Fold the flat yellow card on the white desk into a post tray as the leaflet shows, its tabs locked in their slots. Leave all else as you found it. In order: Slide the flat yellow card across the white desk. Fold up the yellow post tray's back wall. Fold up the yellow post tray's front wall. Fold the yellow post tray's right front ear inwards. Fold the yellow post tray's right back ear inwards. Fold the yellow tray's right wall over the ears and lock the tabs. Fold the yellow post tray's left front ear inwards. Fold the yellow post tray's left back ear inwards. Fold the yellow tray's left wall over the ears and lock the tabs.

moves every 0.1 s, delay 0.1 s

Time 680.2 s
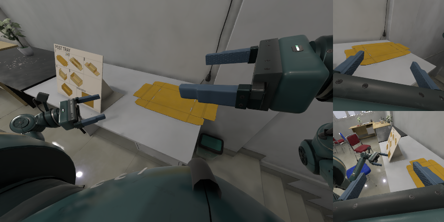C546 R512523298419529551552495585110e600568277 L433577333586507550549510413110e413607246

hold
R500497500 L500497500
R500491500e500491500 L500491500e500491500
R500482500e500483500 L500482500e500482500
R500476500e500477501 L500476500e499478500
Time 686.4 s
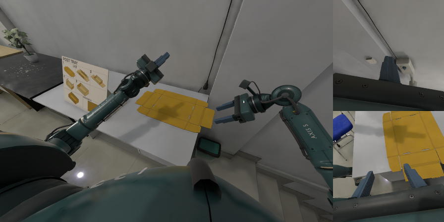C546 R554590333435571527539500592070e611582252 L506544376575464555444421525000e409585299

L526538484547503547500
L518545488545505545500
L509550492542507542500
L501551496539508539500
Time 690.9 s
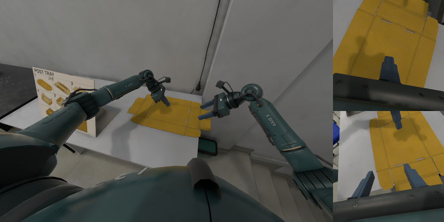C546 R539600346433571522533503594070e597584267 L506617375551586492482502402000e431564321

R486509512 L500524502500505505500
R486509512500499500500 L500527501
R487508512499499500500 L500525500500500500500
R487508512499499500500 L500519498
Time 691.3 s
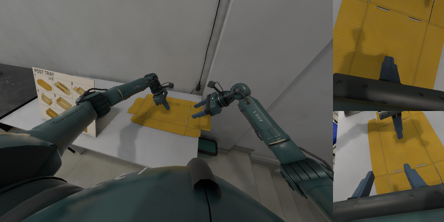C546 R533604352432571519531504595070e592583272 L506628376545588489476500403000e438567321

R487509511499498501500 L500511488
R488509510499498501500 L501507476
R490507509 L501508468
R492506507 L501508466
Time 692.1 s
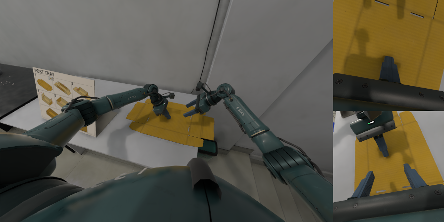C546 R524610358431570516529506596070e583582278 L507630358547588490476502403000e422571316

R494507504 L500509466
R494508503 L500509466
R494508503 L500509466
R494508502 L500509468
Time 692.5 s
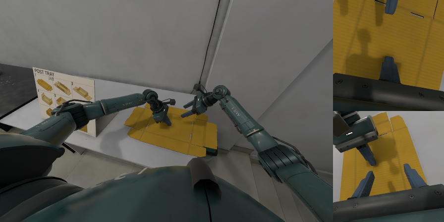C546 R521614360431570516529506596070e581583279 L507629346547588490476502403000e416572313

R495508502 L499509471
R495509502 L499509476
R494509502 L499509478
R495508502 L499509479
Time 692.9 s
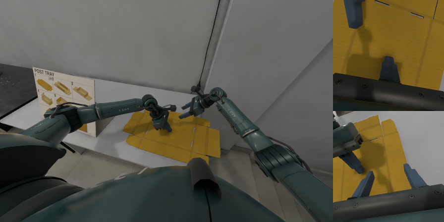C546 R519617361431570516529506596070e578583280 L508629336547588490476502403000e412572311

R497505501 L499509485
L499509491
hold
hold
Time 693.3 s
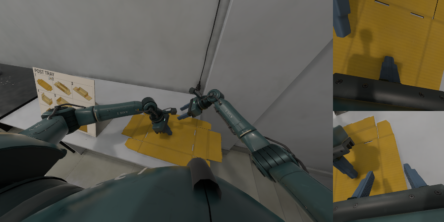C546 R518619361431570516529506596070e577583280 L507629333547588490476502403000e412572311

R502516503 L499511495
R503530505 L499513496
R502530503 L499515497
R501521502500501500500 L499516498
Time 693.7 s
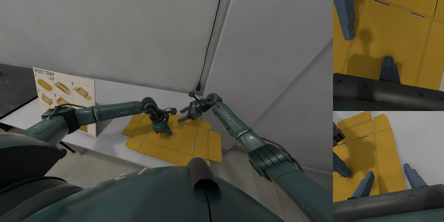C546 R519628362431570516529506596070e575584280 L508629333547588490476502403000e412572311

R500512501
hold
hold
hold
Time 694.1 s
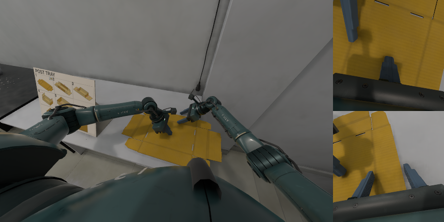C546 R519629363431570518529505595069e574585280 L508629334547588490476501403000e412573312

hold
L499515498
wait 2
R498506494 L499516499
R496504488e503510491 L498518500
R496500489e502507493 L498518501
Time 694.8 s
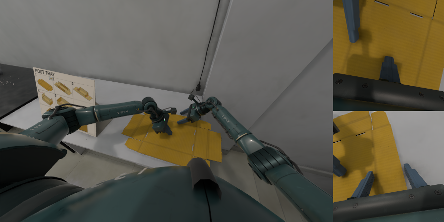C546 R518629361431570519530504595072e576587278 L508629333547587489475501403000e412573311

R498496495e501501499 L498519502
R500496501
R501499506
R501504506 L498519502
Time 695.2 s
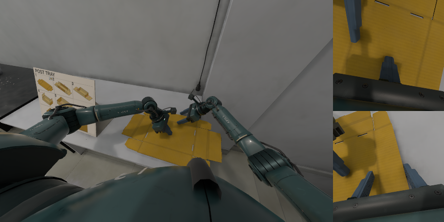C546 R518628362431570517530505595070e575586279 L508629334547587488475500403000e412573312

R500509502
R499508497
R498505494
R498504493
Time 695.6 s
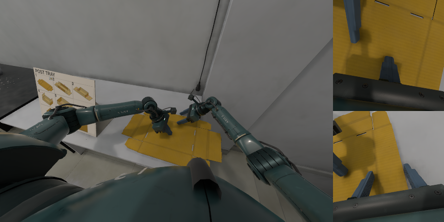C546 R518629361431570518530505595071e575587279 L508629334547587488475500403000e412573312

R498502493
R498498493
R498492493497498500500
R498485492492498501500
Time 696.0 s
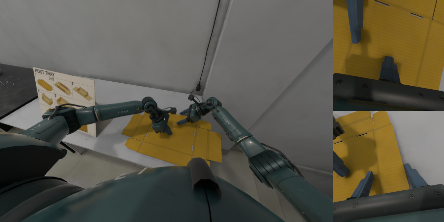C546 R518627360431570519530504595072e576587277 L508629333547587488475500403000e412573311

R496479489487499503500
R494476483484499505500
R492478477483499505500
R491486471485498504500
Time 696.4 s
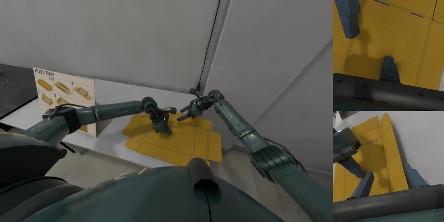C546 R517616355428569507530522593071e578584280 L508630334547587488475500403000e412573311

R490495468488498503500
R489503467
R489511466e506521477 L498518501
R490522469501499499500 L498517500
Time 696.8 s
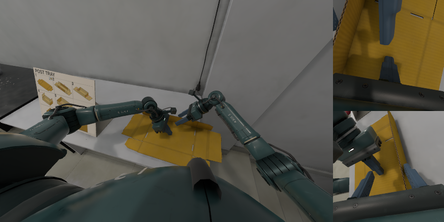C546 R512615342426567501528530591070e581590273 L508629334547587488475500403000e412573312

R492531475504499498500
R495532484503499498500 L497516499
R497533487500499499500 L497515498
R497532489
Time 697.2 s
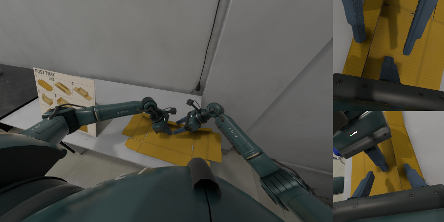C546 R511621337426567509529519594070e583595265 L507630334547587489475501403000e412573312

hold
hold
R498527492
hold
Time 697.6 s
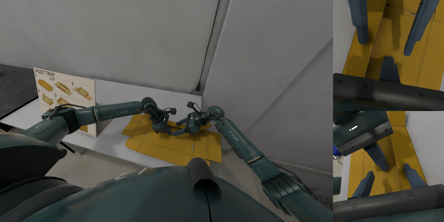C546 R511622337426566510529518594070e584596264 L507629334547587490476502403000e412573312

R498525493491499497500
hold
hold
hold
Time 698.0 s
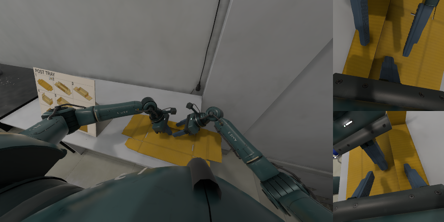C546 R510624336426567509529519594070e583596264 L508629334548587489476502403000e412573311

hold
hold
hold
R499517493
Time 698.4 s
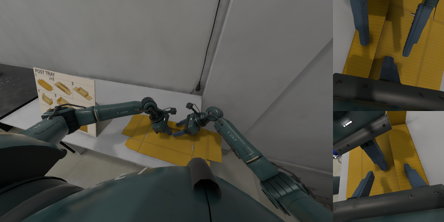C546 R510624336426567509529519594070e583596264 L508629334548587489476502403000e412573311

R499520493
R499523492
R499523492
R500521493
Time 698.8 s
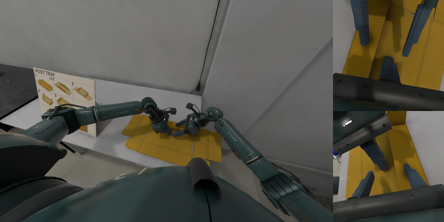C546 R510624337426567510529518594070e583596264 L507629334548587490476502403000e412573311

R501508496
R503494500
R505480506495500498500
R508470509499500499500
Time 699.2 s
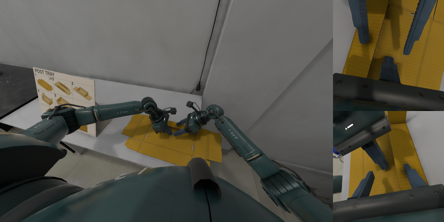C546 R512619337428569507529522593070e584594267 L508629333548587489476501403000e412572311

R513469502504499498500e511492502
R516474492509499497500
R512485475510500497500
R505497459508500497500
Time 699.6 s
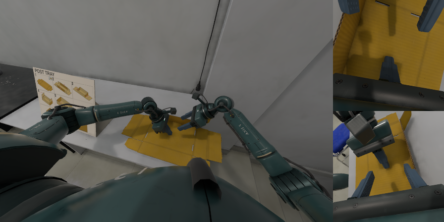C546 R517608333430570514529510595070e591592263 L507629333548587489476501403000e412572311

R497504452507500498500
R490507454507500498500e511513463
R480511459506499498500e500514470
R471515465505499499500
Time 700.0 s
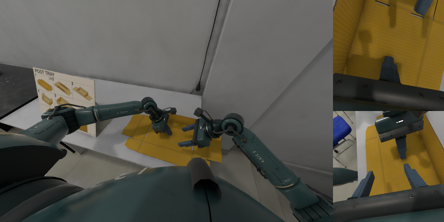C546 R513611313433571522530498595070e596598247 L507629333547587489476501403000e412573311

R469522472503500499500
R472527480502500499500
R481530490
R491532498
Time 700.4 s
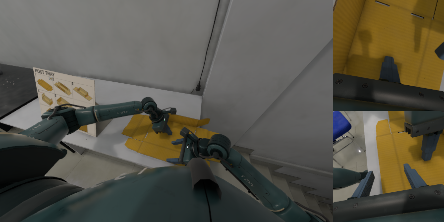C546 R502621304434571525530494595070e591604240 L508629333548587489476501403000e412573311

R497527501
R499520501
R500511501
hold
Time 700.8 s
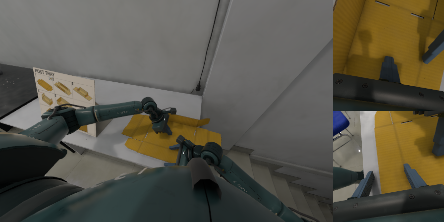C546 R500629304433570525529494595070e590605238 L507629333547587489476501403000e412573311

hold
R503504510 L497517497
R505503517 L496518496
R505499516 L496519495
